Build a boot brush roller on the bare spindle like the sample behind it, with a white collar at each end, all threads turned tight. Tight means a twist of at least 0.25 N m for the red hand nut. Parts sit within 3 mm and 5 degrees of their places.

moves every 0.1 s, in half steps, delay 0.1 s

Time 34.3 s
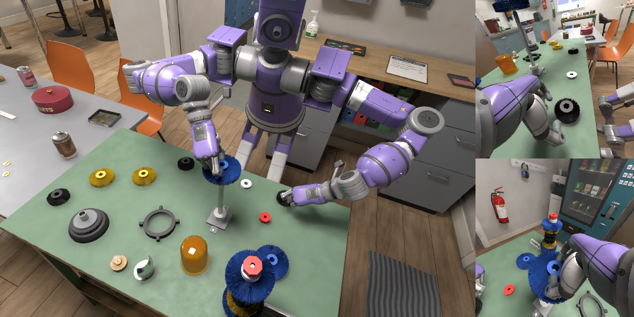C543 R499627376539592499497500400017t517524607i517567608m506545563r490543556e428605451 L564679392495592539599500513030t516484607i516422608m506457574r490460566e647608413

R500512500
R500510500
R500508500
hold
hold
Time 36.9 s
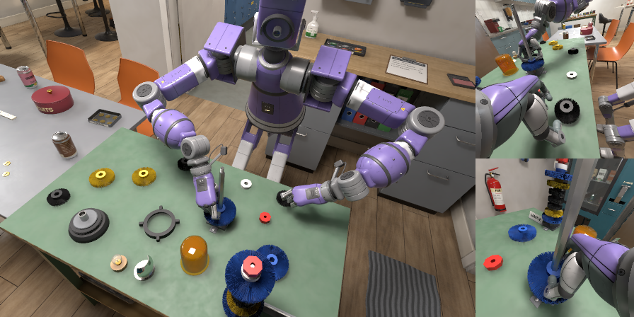C543 R498677376539592499497500400020t518522607i517569608m506545563r490543556e430629457 L564679392495592539599500513030t516484607i516422608m506457574r490460566e647608413

Rt499493500i499508499m500499505r500499505
R500500500t499496499m500500506r500498506
Rm500500506r500499506
Rm500500506r500499505
R492492502m500499505
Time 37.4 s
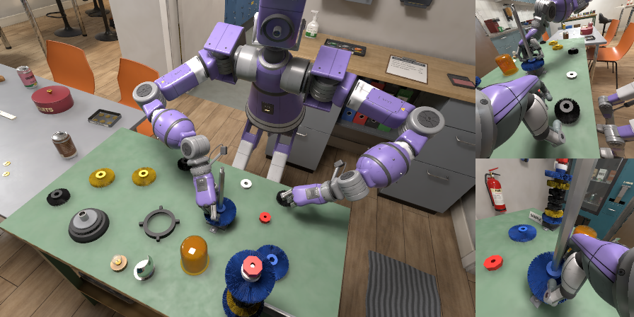C543 R498677376539592499497500400030t516516607i516577608m506544569r490541562e430629457 L564679392495592539599500513030t516484607i516422608m506457574r490460566e647608413

R483484506
R467478518
R453476531500502500500
R437478543500504500500
R423486551500508500500
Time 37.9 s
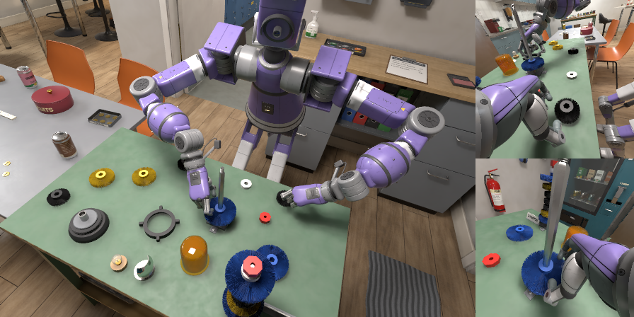C543 R492673379539592498496500400029t516516607i516578608m506543574r490540566e426625463 L564679392494592539599500513030t516484607i516422608m506457574r490460566e647608413

R411494553500508500500e465468588
R406500548500508500500e471466585
R401504541500510500500e478468580
R404508536501508498500
R398508535500508500500
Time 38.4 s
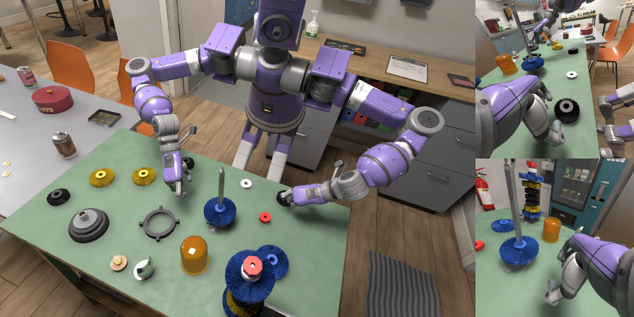C543 R469671392538592495488499401029t516516607i516578608m506543574r490540566e418618485 L564679393494592539599500513030t516484607i516422608m506457574r490460566e647608413

R399508533500510500500
R397508532500510500500
R400508531500508500500
R400510531502508501500
R400510531502508501500
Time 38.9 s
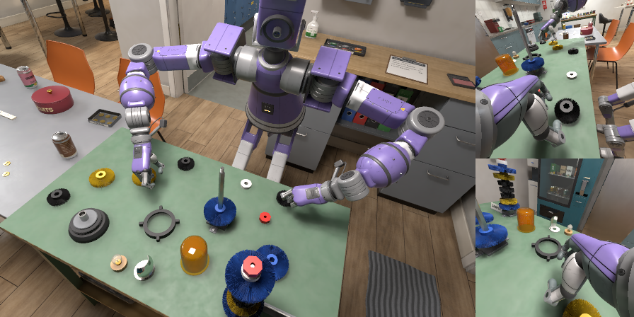C543 R441673401538592491480499402029t516516607i516578608m506543574r490540566e416612501 L564679392494592539599500513030t516484607i516422608m506457574r490460566e647608413

R400510531500508500500
R400510531500510500500
R399508533500510500500
R399508533500508500500
R399510533500508500500
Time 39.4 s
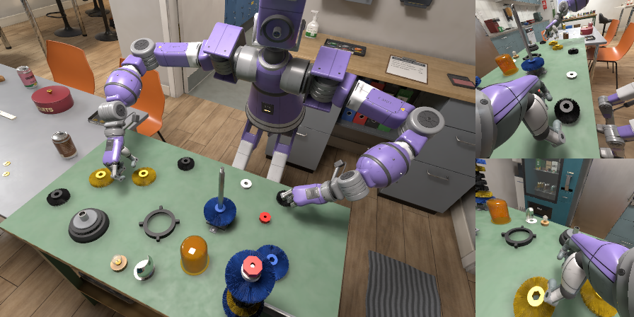C543 R414676409538592489472500404029t516516607i516578608m506543574r490540566e417610507 L564679393494592539599500513030t516484607i516422608m506457574r490460566e647608413

R400510531500508500500
R410508530502508501500e497502485
R419506526501508503500
R436504519499506502500
R457508515500504500500
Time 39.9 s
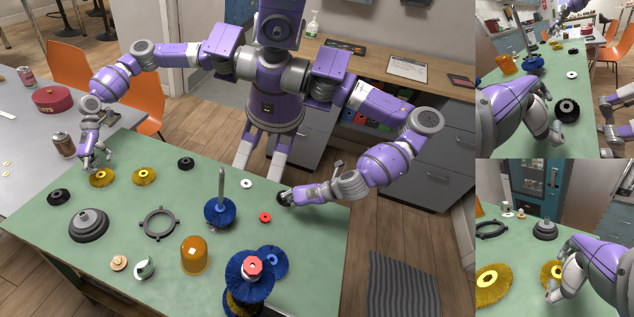C543 R388678417537592486465500406029t516516607i516578608m506543574r490540566e417611505 L564679392494592539599500513030t516484607i516422608m506457574r490460566e647608413

R473504508
R484500505
R495500502
hold
hold
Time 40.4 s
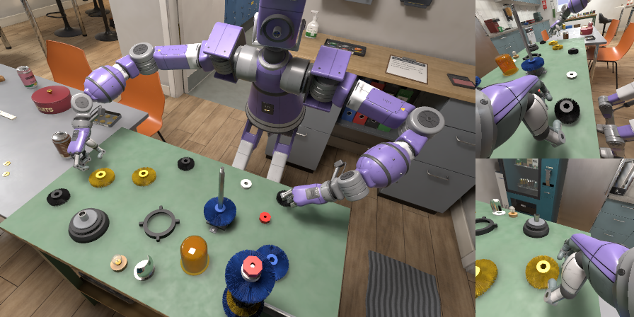C543 R381679419537592485463500407029t516516607i516578608m506543574r490540566e417613503 L564679393495592539599500513030t516484607i516422608m506457574r490460566e647608413

R507508492500502500500
R514518483
R524528474502502501500
R526534471
R519534478
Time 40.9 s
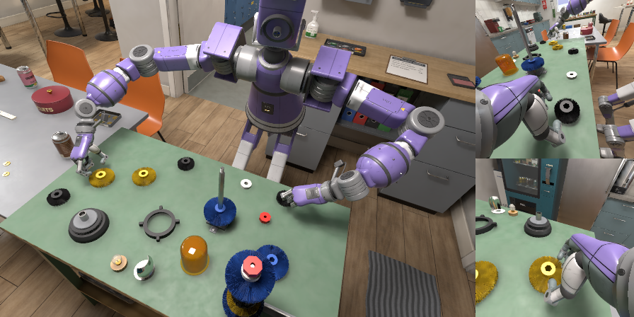C543 R385683415536592485462500408029t516516607i516578608m506543574r490540566e417614501 L564679392495592539599500513030t516484607i516422608m506457574r490460566e647608413

R509528489t500502500i500497500
R502518497t501508499i501492500
R500508500t501512499i501488500
Rt501511500i501488500
R500502500t500504501i500496500
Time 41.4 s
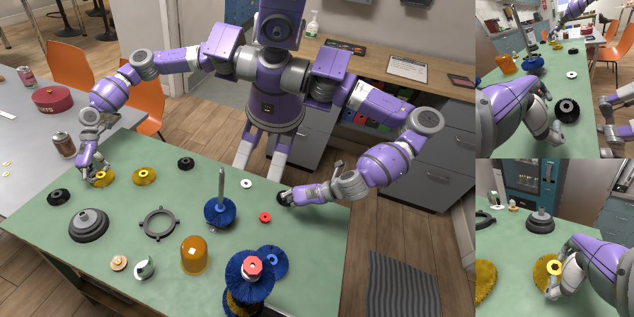C543 R387688413536592485462500408017t517524606i517569608m506543574r490540566e417617499 L564679393494592539599500513030t516484607i516422608m506457574r490460566e647608413

R500504500t499498499i500498498m500500499
Rt499501497i501495496m500500497r500500497
Rt500505497i502492496
Ri501494498m500500497r500500497
R500500500t500508498i501490497m500500497r500500497
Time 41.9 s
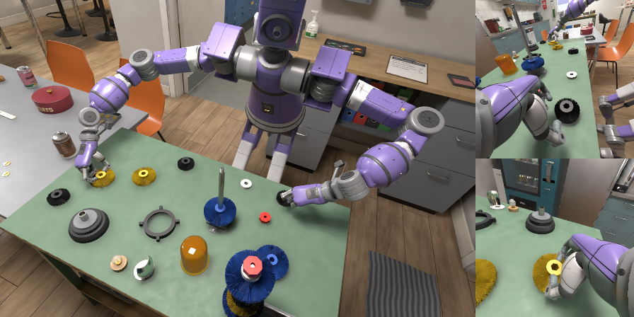C543 R387688413536592485462500408017t517524606i518568607m506544571r490540563e417617499 L564679392494592539599500513030t516484607i516422608m506457574r490460566e647608413

R500488500m500500497
R505472498m500500497r500500497
R520454493500498500500t500506498i501491497m500500497r500501497
R539444487500496500500t500503498i501494498m500500497
R557440479500494500500i501495498m500500497r500501498
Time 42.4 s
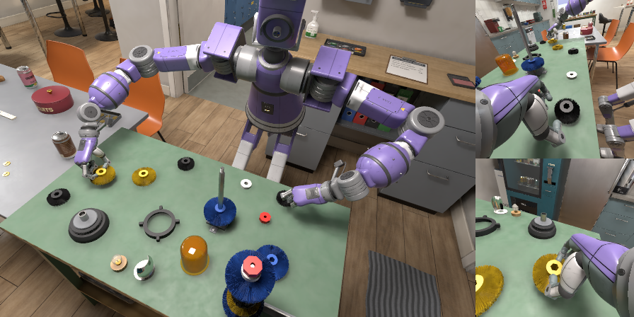C543 R390681412536592486463500407016t517524607i517567608m506544566r490541558e417615501 L564679393495592539599500513030t516484607i516422608m506457574r490460566e647608413

R575436473498492499500t500504498i501494498r500501498
R582438472498492499500i501492497m500501498
R585438472501492498500t500505498r500501499
R585438472501492498500t500506497i502491496
R583440471500492500500t500507497i502490496
